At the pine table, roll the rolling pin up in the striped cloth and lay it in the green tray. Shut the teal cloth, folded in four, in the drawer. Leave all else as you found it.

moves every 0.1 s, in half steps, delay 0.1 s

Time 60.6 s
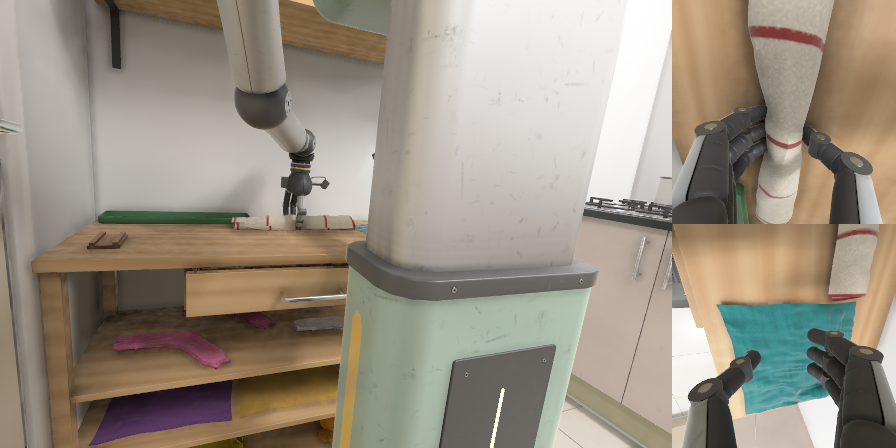C511 R542527486489597522459475588053t500463645i523535647m500534647r477535647e575498392 L472550498498600505538505408035t500528645i523474647m500475646r477476646e464479407

L501466497507500503500
L501446497509500504500
L495438496512500504500
L488436496512500504500
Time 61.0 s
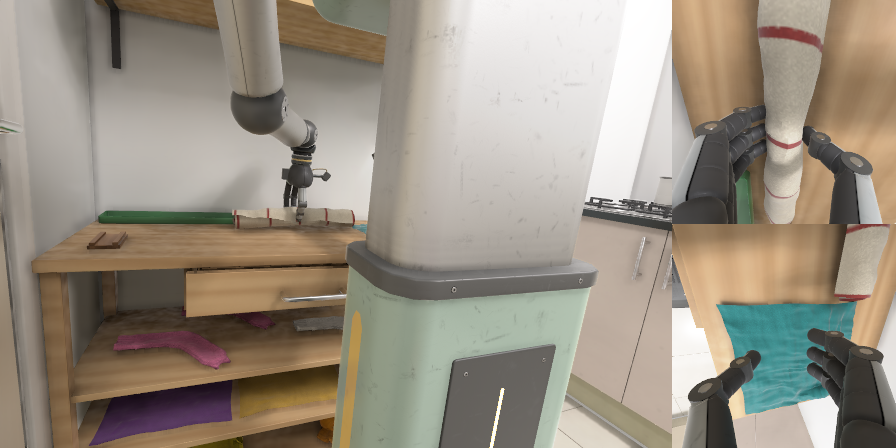C511 R542527486489597522459475588053t500463645i523535647m500534647r477535647e575498392 L472542498496599510538511408035t500528645i523474647m500475646r477476646e464481403

L467448493509500504500
L439464494507500503500
L416482491507500503500
L403490493507500503500
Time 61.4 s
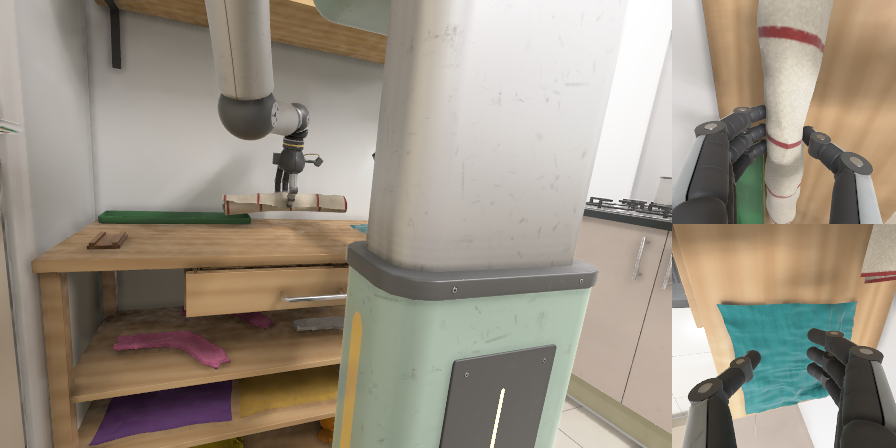C511 R542527486489597522459475588053t500463645i523535647m500534647r477535647e575498392 L462533498493598516537518409035t500528645i523474647m500475646r477476646e460484399

L395492491507500503500
L395492491507498503500
L396492490507498503500
L395492491507500503500
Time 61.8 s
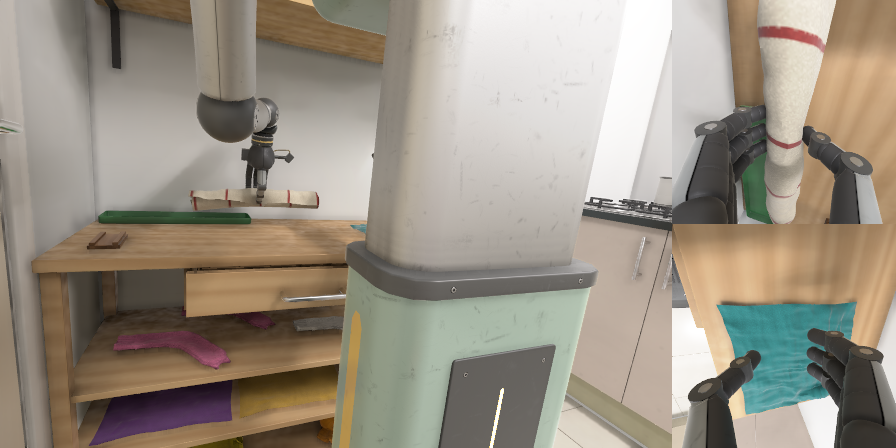C511 R542527486489597522459475588053t500463645i523535647m500534647r477535647e575498392 L440532496491597521538523410035t500528645i523474647m500475646r477476646e453486395

L398492491507500503500
L395492491507498503500
L396492490505498504500
L399492490505500504500
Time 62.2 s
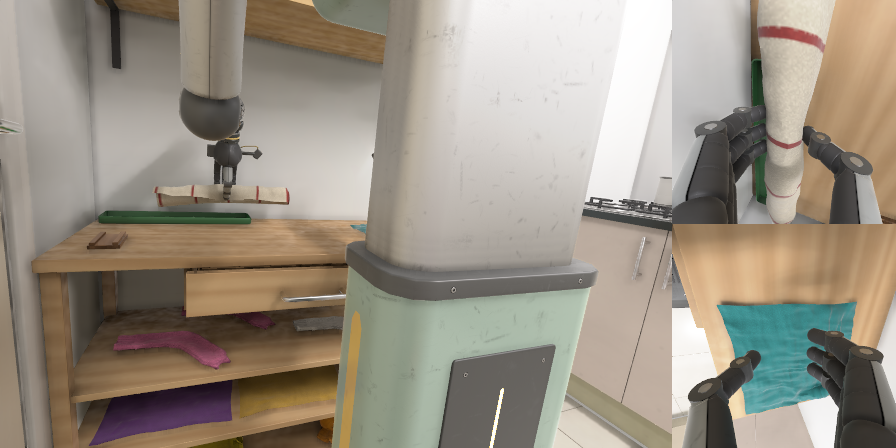C511 R542527486490597522459475588053t500463645i523535647m500534647r477535647e575498392 L417531495489596526538528412035t500528645i523474647m500475646r477476646e447486393

L398492491507500503500
L402494491506498501500
L412502492506498501500
L437514495504500502500
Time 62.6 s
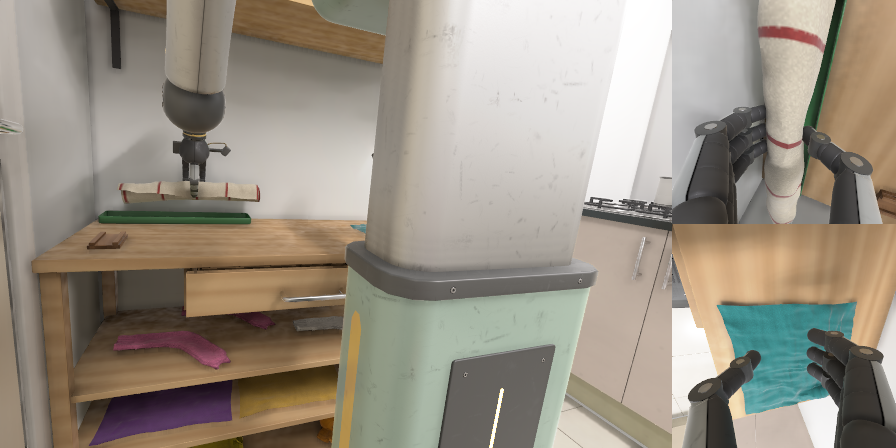C511 R542527486490597522459475588053t500463645i523535647m500534647r477535647e575498392 L394531493488595529538532413035t500528645i523474647m500475646r477476646e439483394

L459532495
L483544499
L499548498500500500500
L502544496496500498500
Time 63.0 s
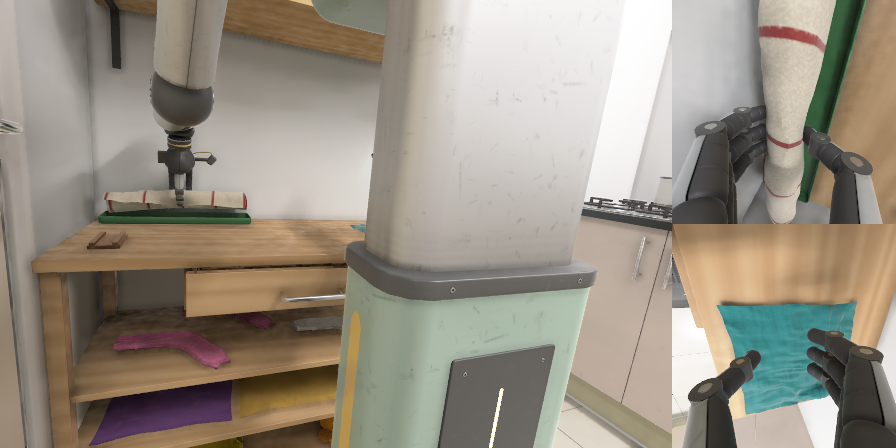C511 R542527486490597522459475588053t500463645i523535647m500534647r477535647e575498392 L387539493487595530537533413035t500528645i523474647m500475646r477476646e434481395

L504536495493500497500
L504528495491500496500
L504520495491500496500
L501512494493500497500
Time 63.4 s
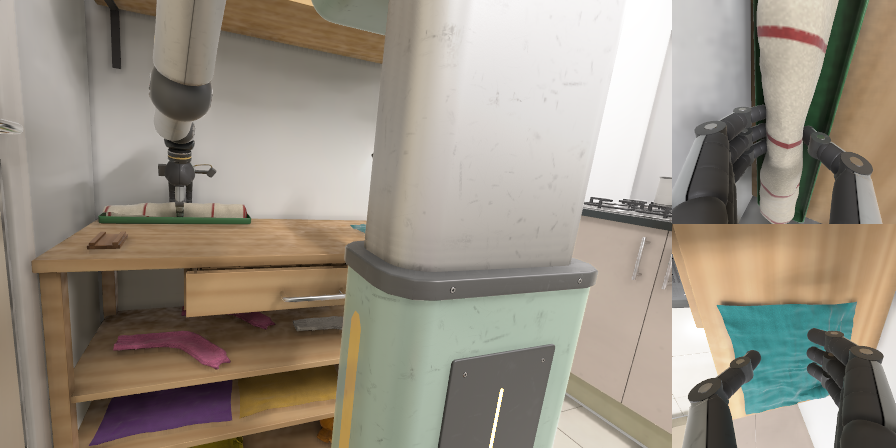C511 R542527486490597522459475588053t500463645i523535647m500534647r477535647e575498392 L387548493490596524538527411035t500528645i523474647m500475646r477476646e432479397

L502504496
L502500496
hold
hold
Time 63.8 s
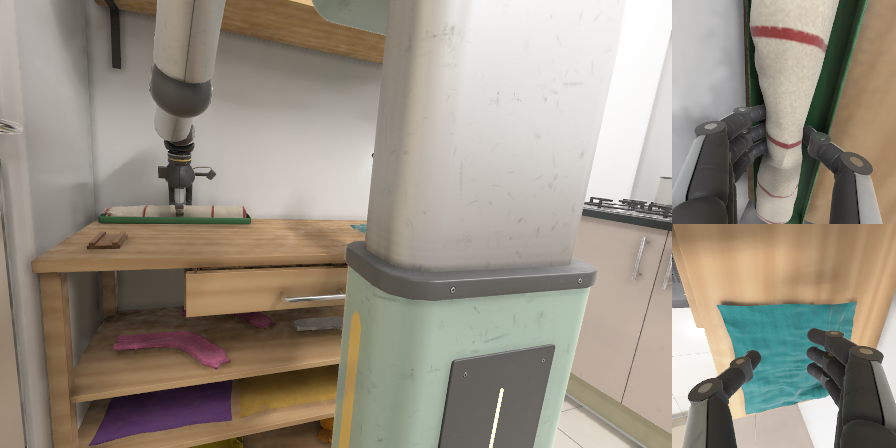C511 R542527486490597522459475588053t500463645i523535647m500534647r477535647e575498392 L387549492491597522538524411035t500528645i523474647m500475646r477476646e432477399

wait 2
Rt500499500i500501500m500502500r500501500 Li500513497m500513497
Lt500483495i500509498m500509498r500507498
Lt500495499i500501500m500501500r500499500
Lt500504500i500495500m500495500r500494501
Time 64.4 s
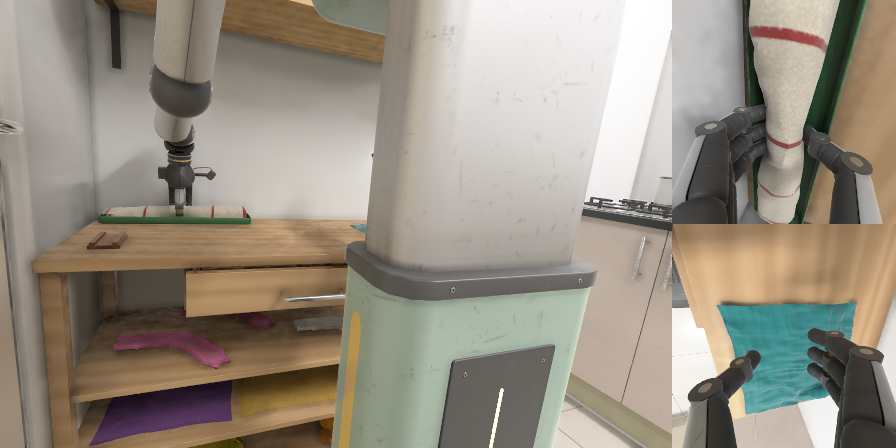C511 R542527486490597522459475588054t500463645i523536647m500535647r477535647e575498392 L387549492491597522538524411035t500528645i523474647m500475647r477476646e432477399

Lt500505501m500494500r500493501
Lt500506501i500494500m500494500r500493501
Lt500504500i500497500m500497500r500497500
Li500499500m500499500
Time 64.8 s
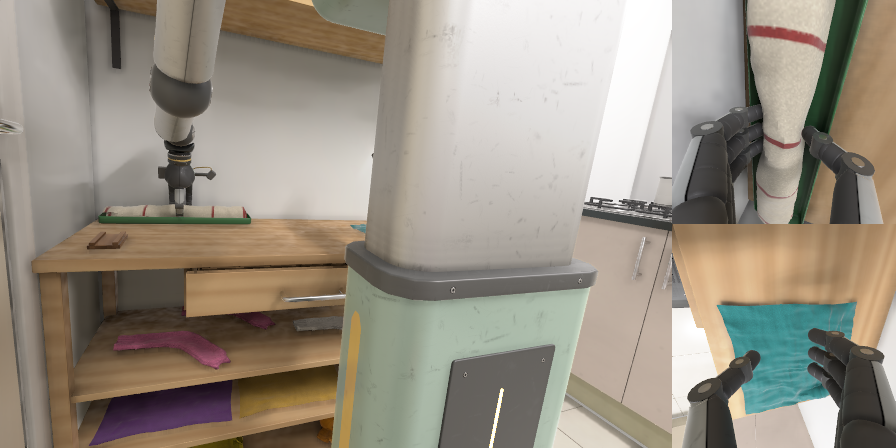C511 R542527486490597522459475588055t500463645i523536647m500536647r477535647e575498392 L387549492491597523538524411043t500531645i523470647m500470647r477470647e432477399

hold
hold
L502494496t500502500
L502484496
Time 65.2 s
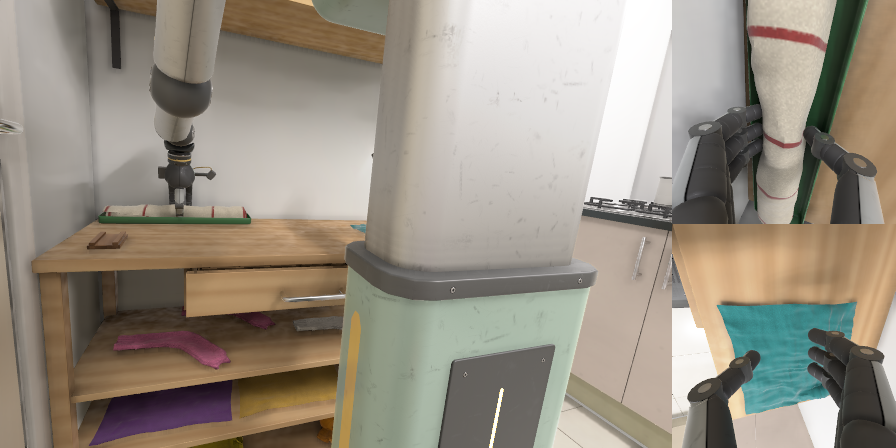C511 R542527486490597522459475588055t500463645i523536647m500536647r477535647e575498392 L387549492491597523538524411046t500532645i523469647m500469647r477469647e432477399

L502472496
L504458495t500501500
L505448492t500499500
R494500502500502500500 L510448479498500501500t500499500
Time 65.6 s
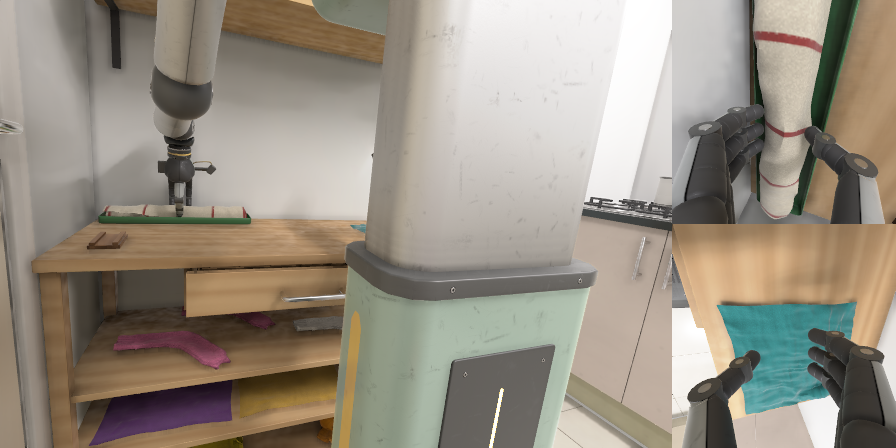C511 R542527486490597522459475588055t500463645i523536647m500536647r477535647e575498392 L388544492491597523538524411047t500533645i523469647m500469647r477469647e433479398

R483502503 L516458462
R469504508497502499500 L525476435498500504500
R458506512496502498500 L533492410496502505500
R450508515496502498500 L541504393496502505500
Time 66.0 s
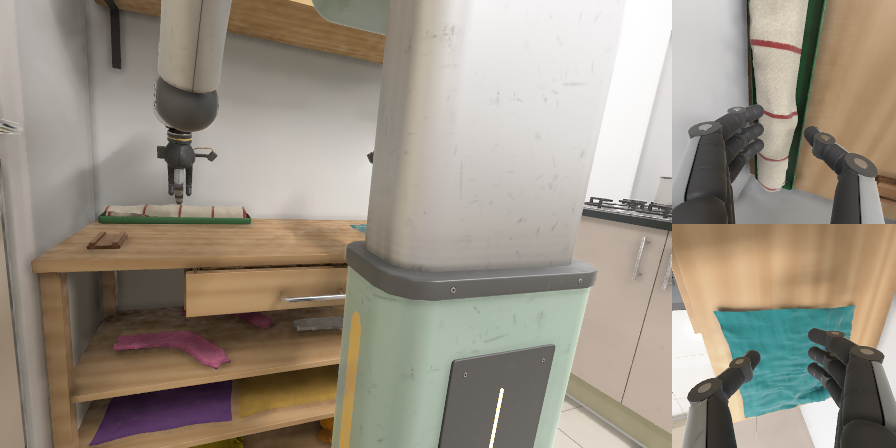C511 R538527487490597522460476589055t500463645i523536647m500536647r477535647e576498395 L391535484489597522538524411046t500533645i523469647m500469647r477469647e438485391

R449508516494502499500 L544506390497502507500
R448506514494502499500 L544508390495502508500
R446506515496502498500 L544508390494502506500
R447508517497502499500 L543508388496500505500
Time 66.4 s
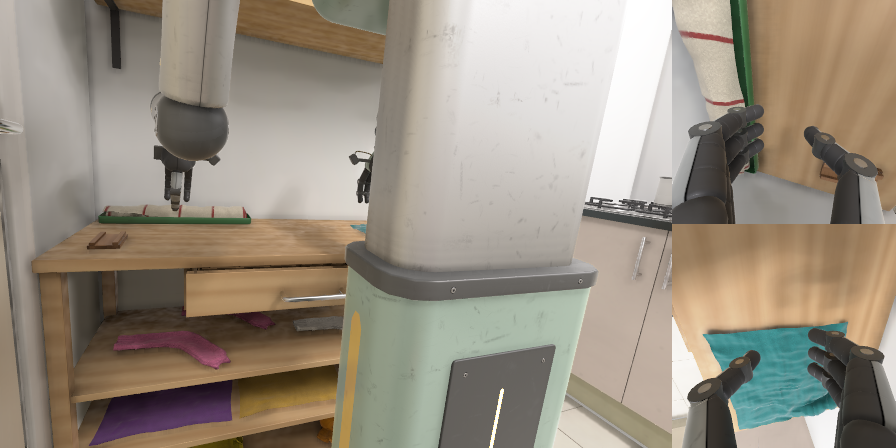C511 R527530491492598518461481590055t500463645i523536647m500536647r477535647e573498405 L399536460484597520535524410046t500533645i523469647m500469647r477469647e449495370

R449508516496504500500 L542506391496500505500
R448506514494504499500 L542506391496502505500
R446506515496502498500 L543508388494502506500
R447508517497502499500 L543508388494502506500
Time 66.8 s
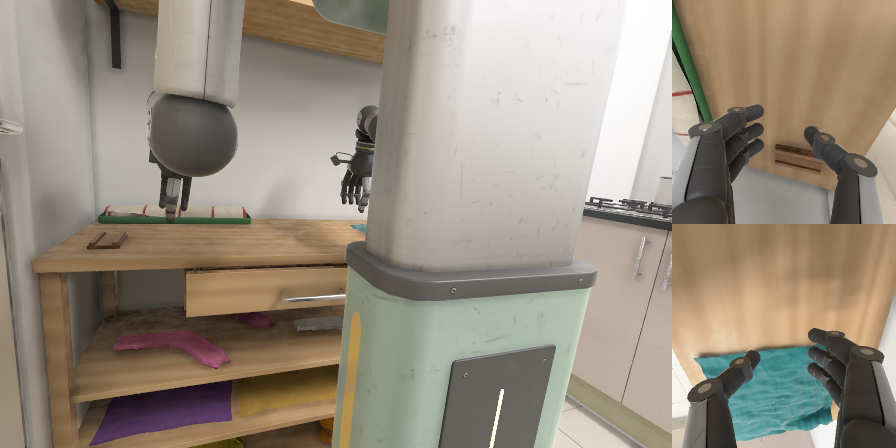C511 R515532494494599514463485592055t500463645i523536647m500536647r477535647e567496414 L408538436480597517534523409046t500533645i523469647m500469647r477469647e459498348

R446508515496502500500 L543508388496502505500
R449506513494502499500 L540506394496500505500
R452506514496502498500 L540506402496500505500
R466504510 L529504427498502504500
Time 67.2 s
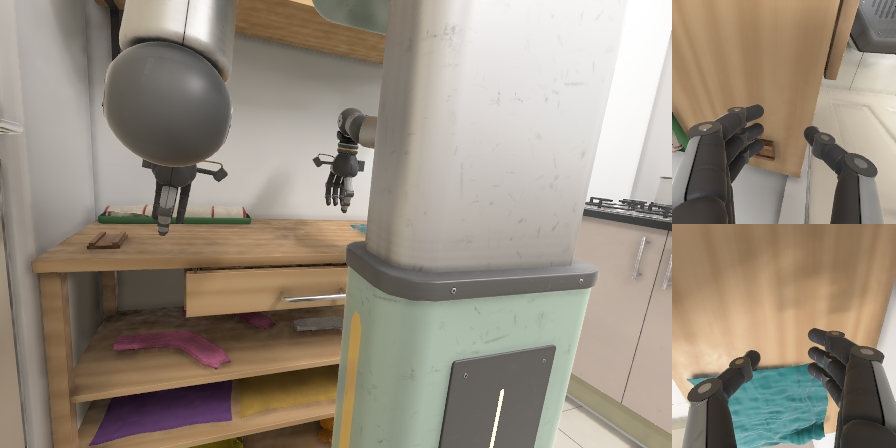C511 R503534498496599511464488593055t500463645i523536647m500536647r477535647e558492421 L417539412476596514532522408046t500533645i523469647m500469647r477469647e464493321

R480502506498502501500 L518504453
R490502504 L510502475498500501500
R499500503500500500500
hold
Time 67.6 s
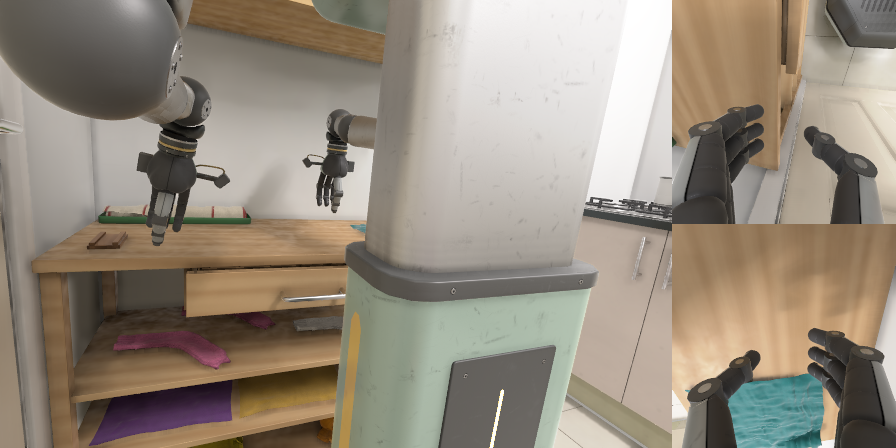C511 R498535500496600509466490593055t500463645i523536647m500536647r477535647e553490424 L421540401474596513530521407046t500533645i523469647m500469647r477469647e460486307

R503498498
hold
hold
R503498498
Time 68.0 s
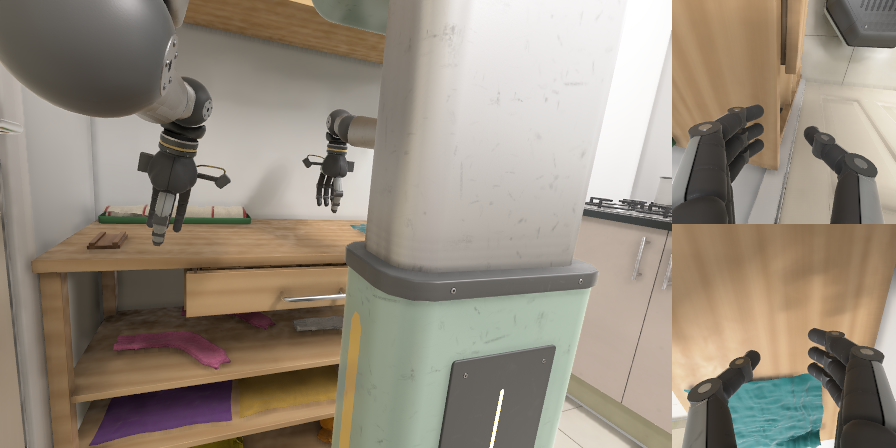C511 R498535500497600509465490593055t500463645i523536647m500536647r477535647e554490424 L421540401474596513531521407046t500533645i523469647m500469647r477469647e460486307

L504500500
R503498498
R503498498
hold
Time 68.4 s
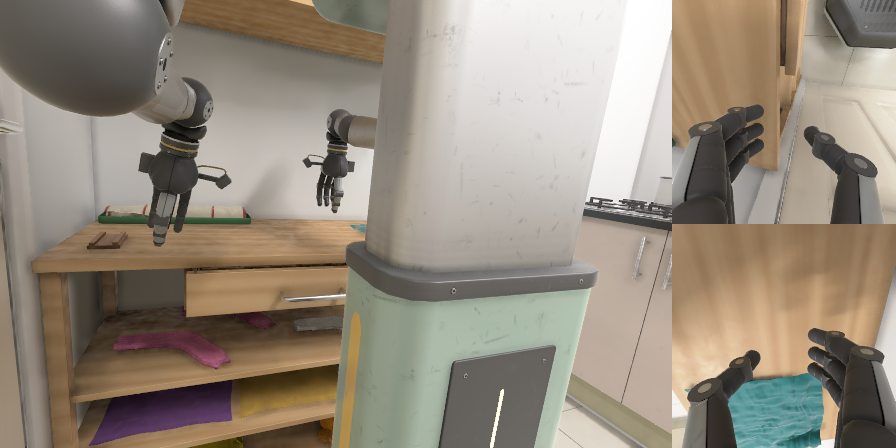C511 R498535500497600509465490593055t500463645i523536647m500536647r477535647e554490424 L422540401474596513531521407046t500533645i523469647m500469647r477469647e459486307

hold
B500498500
B499490500
B497479500
B495469500
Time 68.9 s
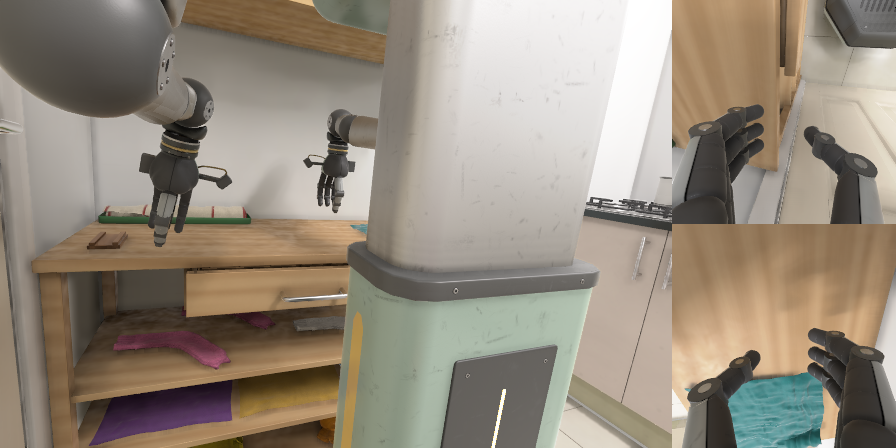C511 R499535500497600509465490593055t500463645i523536647m500536647r477535647e555490425 L422541401475596513531521407046t500533645i523469647m500469647r477469647e461486307

B493459500
B492451500
B491444500
B491440500
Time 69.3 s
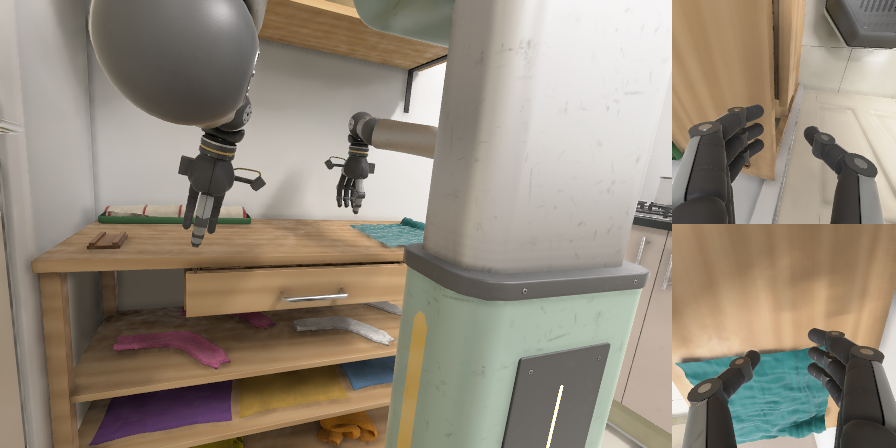C511 R517535504497600509465490593055t500463645i523536647m500536647r477535647e572491428 L440540404474596513530521407046t500533645i523469647m500469647r477469647e477486310

B491437500
B491435500
B490434500
B490437500
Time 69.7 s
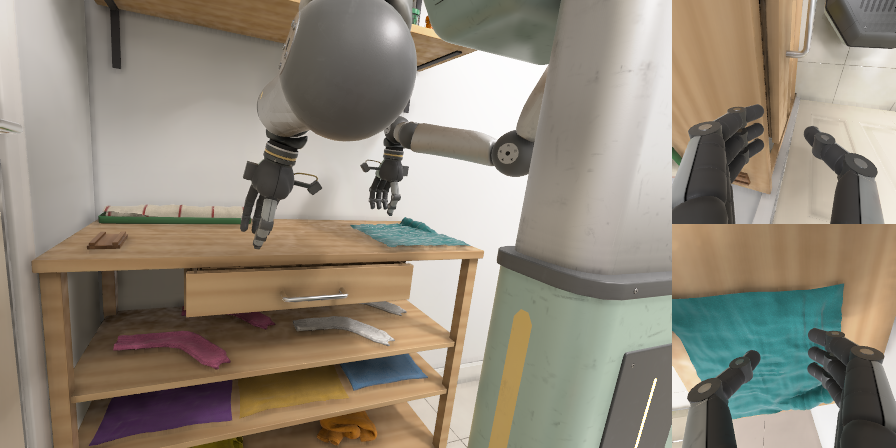C511 R543535510497600509465490593055t500463645i523536647m500536647r477535647e599490434 L467540410474596513531521407046t500533645i523469647m500469647r477469647e505486317

B491441499
B492447500
L496500498 B493453500
B494462500
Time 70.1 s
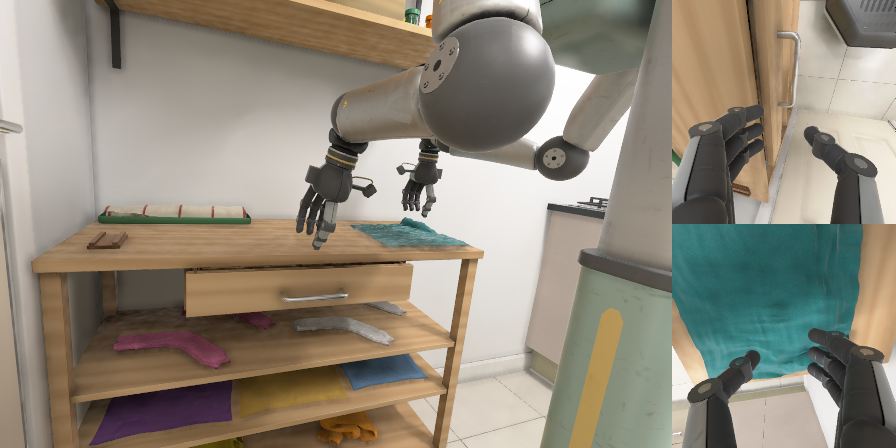C511 R570535515496599509466490593055t500463645i523536647m500536647r477535647e625490439 L493540416474596513530521407046t500533645i523469647m500469647r477469647e530486322

B495471500
B497481500
hold
hold
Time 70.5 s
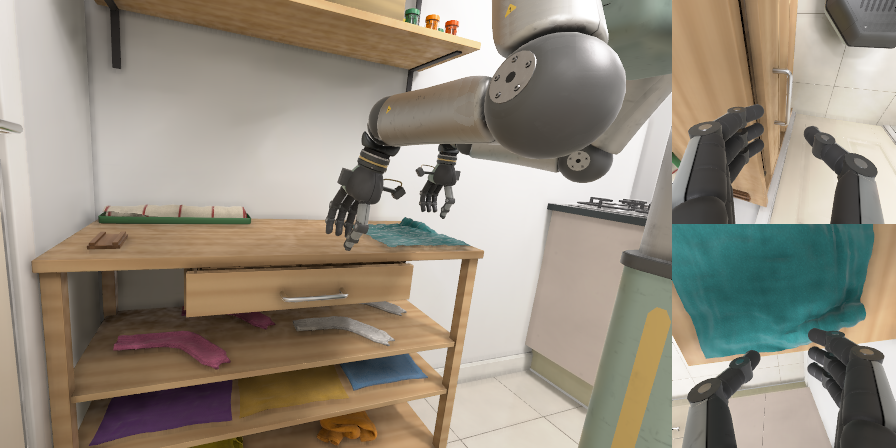C511 R584535518496599509466490593055t500463645i523536647m500536647r477535647e638490442 L507540419474596513530521407046t500533645i523469647m500469647r477469647e544486325

hold
hold
hold
hold
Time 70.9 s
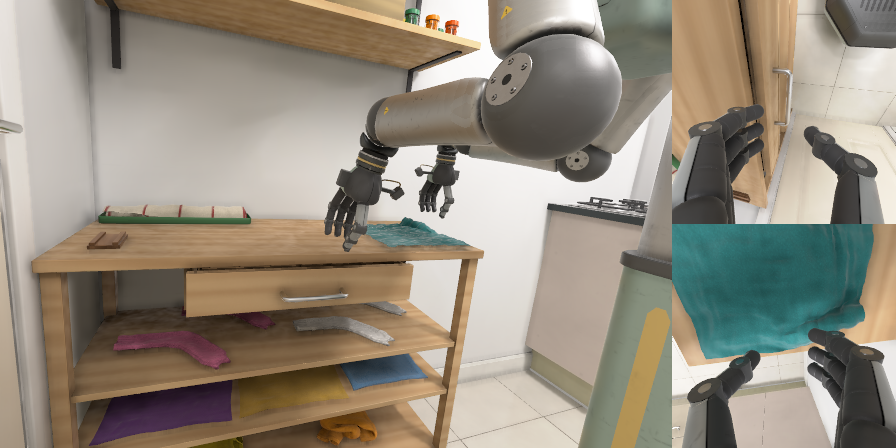C511 R582535518497600509465490593055t500463645i523536647m500536647r477535647e638490442 L505540419474596513531521407046t500533645i523469647m500469647r477469647e544486325

hold
hold
hold
L492498495
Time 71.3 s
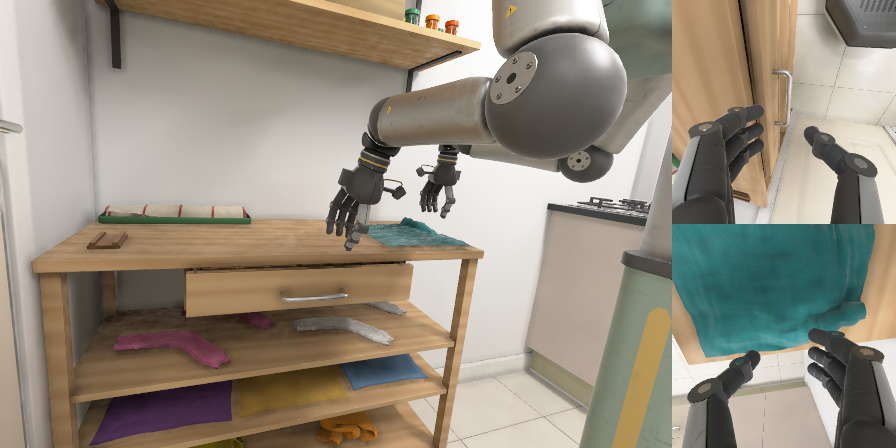C511 R583535518497600509466490593055t500463645i523536647m500536647r477535647e639490442 L506540419474596513530521407046t500533645i523469647m500469647r477469647e544486325

L483498492
L472500489
L461498487
L465498486
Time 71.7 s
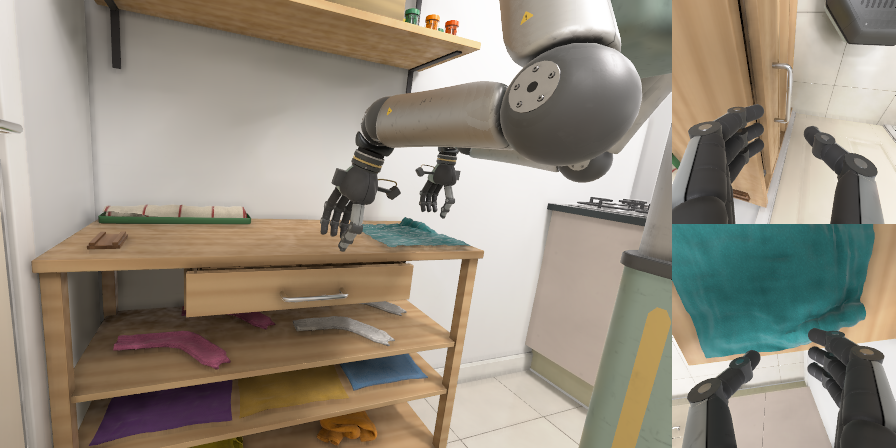C511 R583535518497600509466490593055t500463645i523536647m500536647r477535647e639490442 L502540417474596513530521407046t500533645i523469647m500469647r477469647e550487327

L477498491501500502500
L489498493
hold
hold
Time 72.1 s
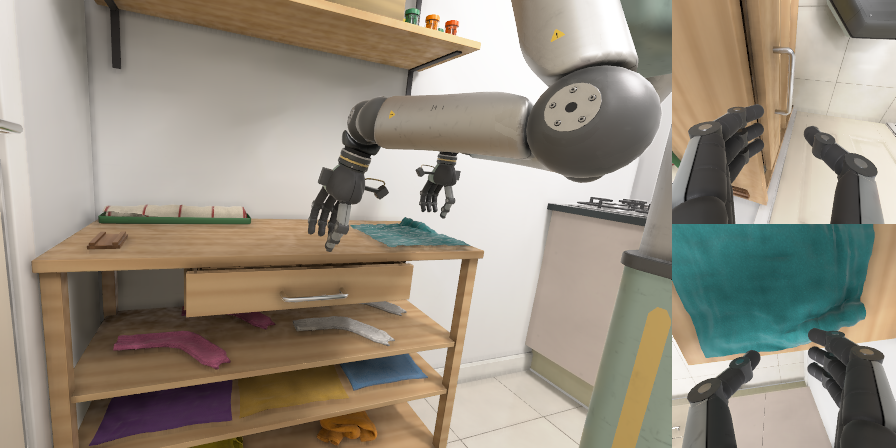C511 R583535518497600509466490593055t500463645i523536647m500536647r477535647e639490442 L497540415474596513530521407046t500533645i523469647m500469647r477469647e558489332

hold
L502518499t500502500i500498500m500498500r500498500
L503540498t500505500i500495500m500495500r500495500
L503564493502500499500
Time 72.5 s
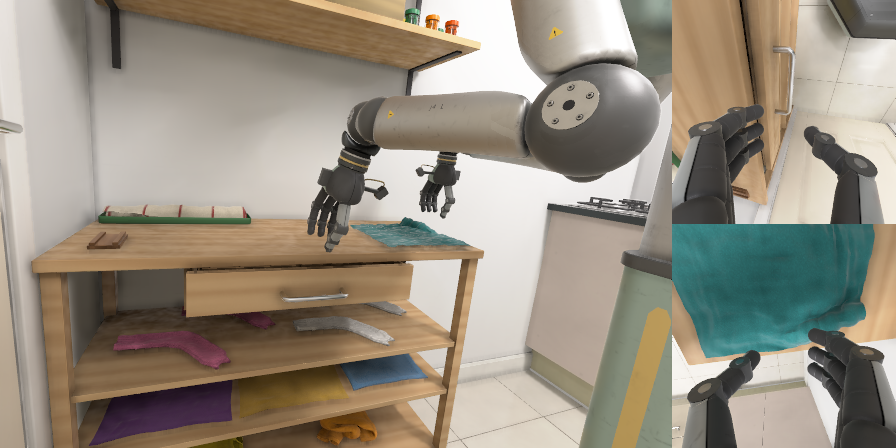C511 R583535518497600509466490593055t500463645i523536647m500536647r477535647e639490442 L497542415474596513530521407046t500533645i523468647m500468647r477469647e556489330

L505580492i500497500m500497500
L506586491
L505584492500498500500
L504580495
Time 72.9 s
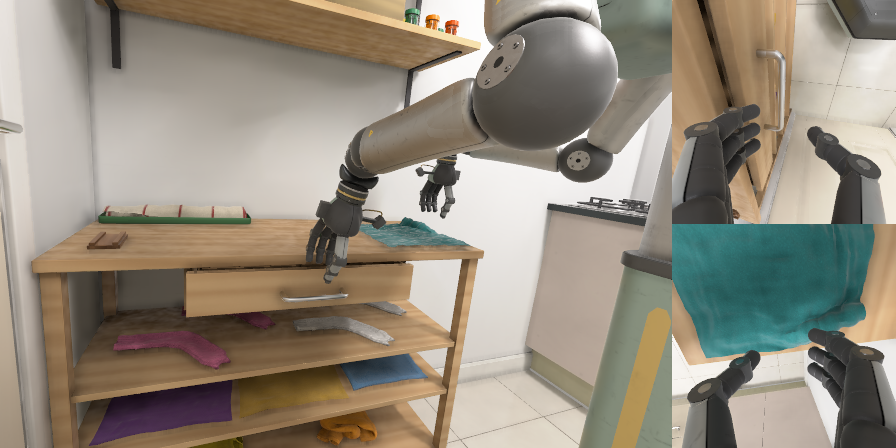C511 R583535518497599509466490593055t500463645i523536647m500536647r477535647e639490442 L497558414474596514531522407055t500537645i523464647m500464647r477465647e538484322

L503570498
L504558500
L504548500
L504536495
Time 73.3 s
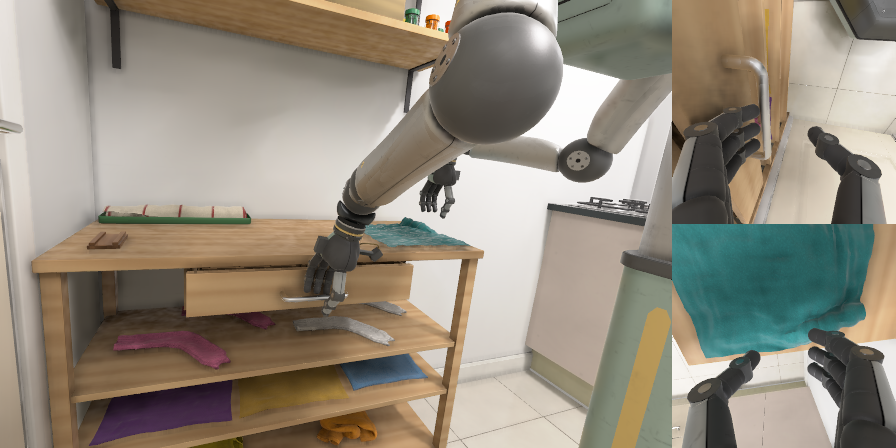C511 R583535518497600509466490593055t500463645i523536647m500536647r477535647e639490442 L497574414474596514531522408055t500537645i523463647m500464647r477464647e531484325

L504522495
L505508492
L508500486r500503500
L516498469
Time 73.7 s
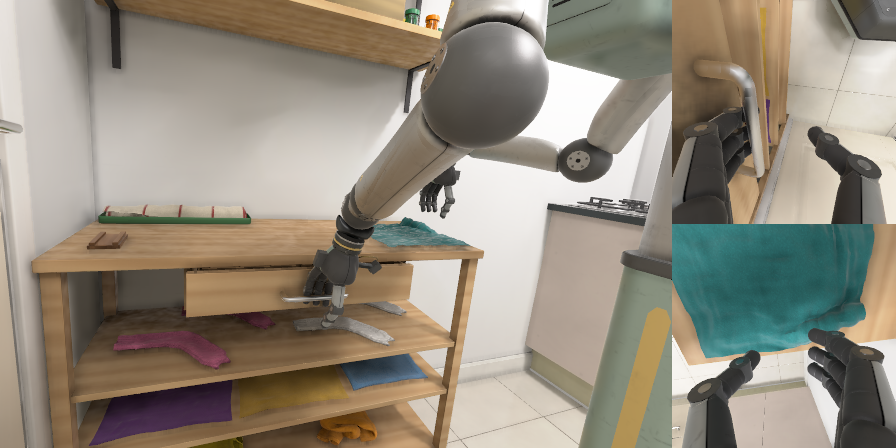C511 R583535518497600509466490593055t500463645i523536647m500536647r477535647e639490442 L497580413474596514531522408056t500537645i523464647m500464647r477462647e530485326

L522498448r500505499
L533498425m500506499r500510498
L541498403i500509499m500512499r500515498
L546498393i500511499m500515499r500518498
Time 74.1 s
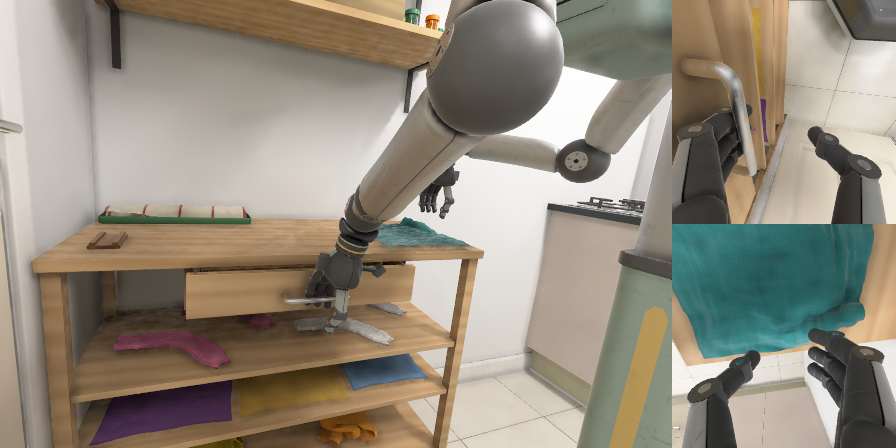C511 R583535519497600509466490593055t500463645i523536647m500536647r477535647e639491442 L500580407474596514531522408066t500537645i523456647m500454647r477452647e531481320

L545498388i500513499m500516499r500520498
L547498387i500514499m500518499r500522498
L546498390i500514499m500519498r500523497
L544498394i500514499m500519498r500524497
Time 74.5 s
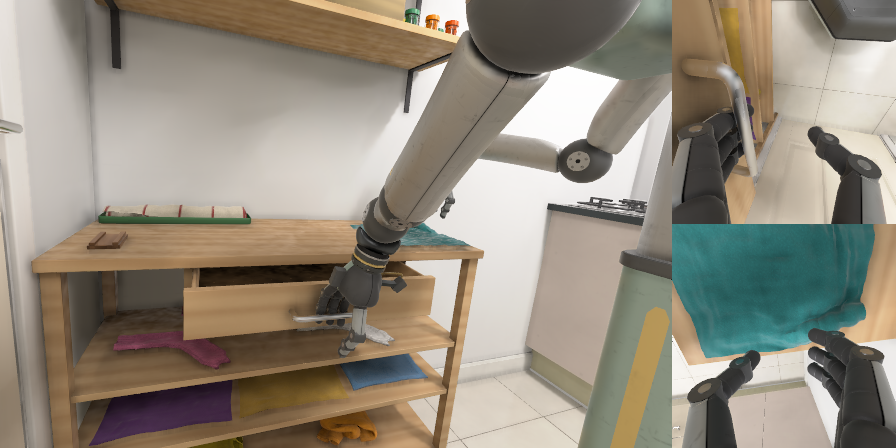C511 R583535518497600509466490593055t500463645i523536647m500536647r477535647e639491442 L507580388474596514531522408063t500537645i523458647m500457647r477455647e533471308

L542498398i500513498m500518497r500523496
L538498407i500512498m500517497r500523496
L534498419m500517497r500523496
L528498435i500509499
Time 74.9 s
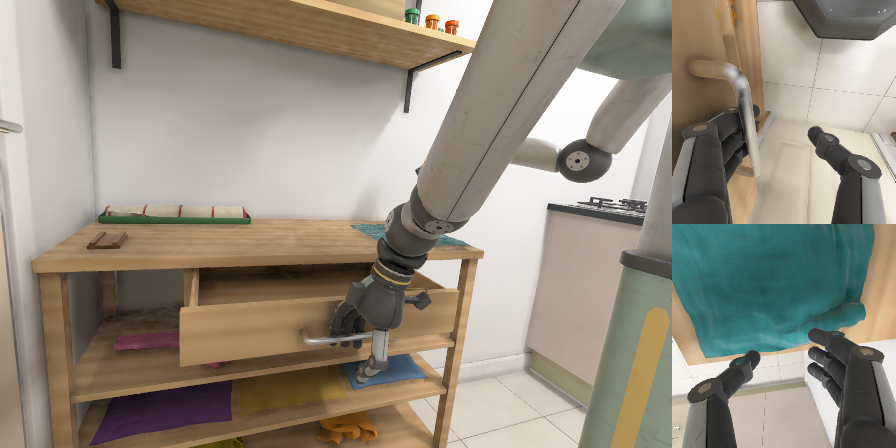C511 R583535518497600509466490593055t500463645i523536647m500536647r477535647e639491442 L513580372474596514531522407057t500537645i523465646m500463646r477461646e535461299

L523498450r500521496
L519498462i500506500
Lm500513498r500520496
Li500504500
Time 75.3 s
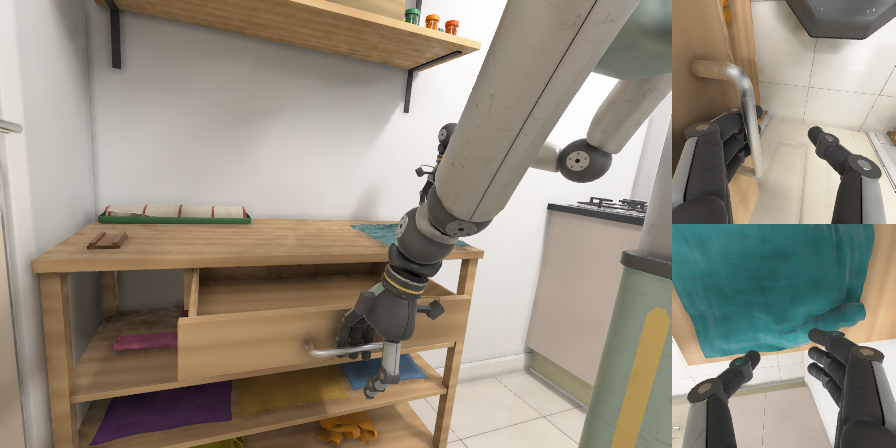C511 R583535518497600509466490593055t500463645i523536647m500536647r477535647e639491442 L515580366474595514531522407054t500537645i523468646m500465646r477464647e536458297

Li500504500m500512498
Li500503500
L510496479
L508490486i500502500m500511499
L505474492
L502454499i500501500m500510499
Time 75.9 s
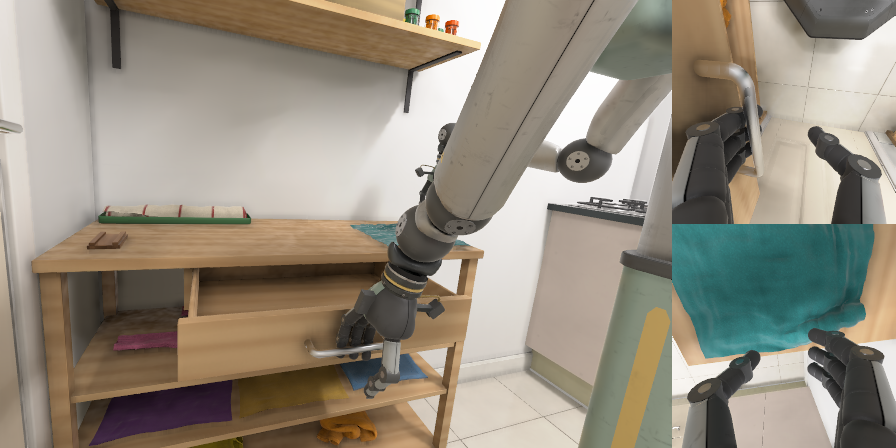C511 R583535518497600509466490593055t500463645i523536647m500536647r477535647e639491442 L515579366474596513530521407053t500537645i523468646m500467646r477465647e536458297

L501426502i500500501m500509498
L506406501i500499500m500508498r500517495e479442471
L507412522503500501500i500499500m500500499r500498500e449456487
L505424549502500499500i500497500m500492501r500486503e443482503
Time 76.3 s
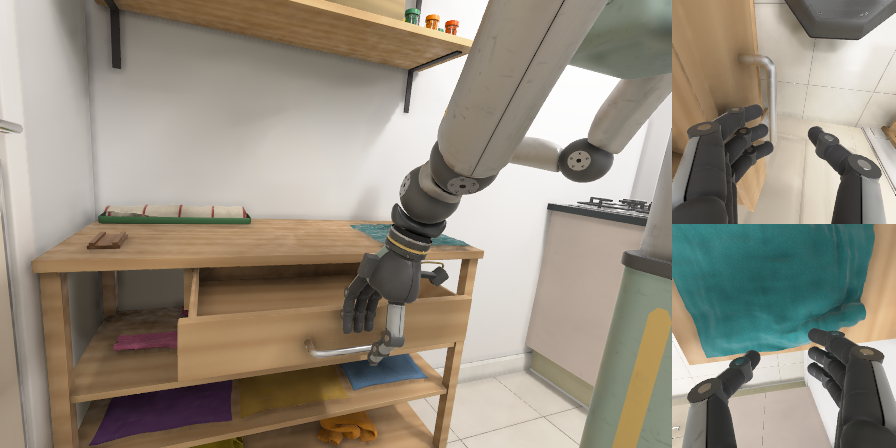C511 R583535517497599510465490593055t500463645i523536647m500536647r477535647e639491442 L516564367474596513531521407045t500537645i523467647m500474645r477482643e533450293

L506438577501498497500m500490501r500483504e467518519
L512452597501498497500i500498500
L517456605501500497500r500493501
L519454609501500494500e509580551
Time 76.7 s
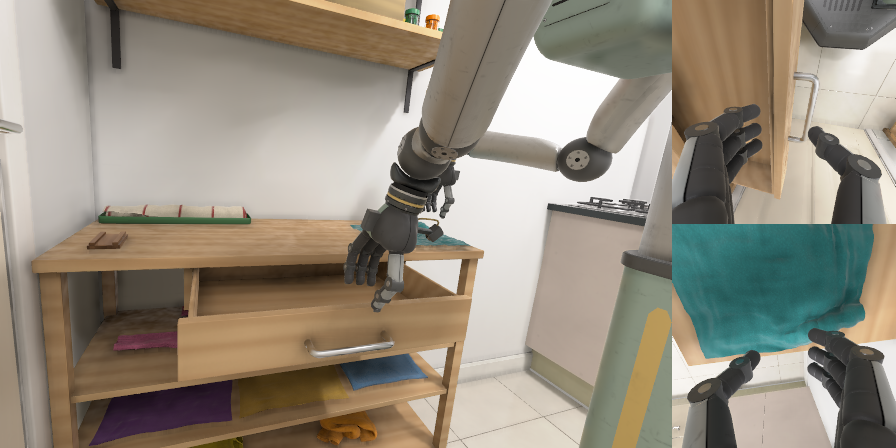C511 R583535518497600509465490593055t500463645i523536647m500536647r477535647e638490442 L517552385476596513532521408054t500538645i523464647m500465646r477466647e526453296

L517456610e520588561
L516456611501500497500e528594574
L517458610501500494500e530592585
L514458612500500496500e528590601
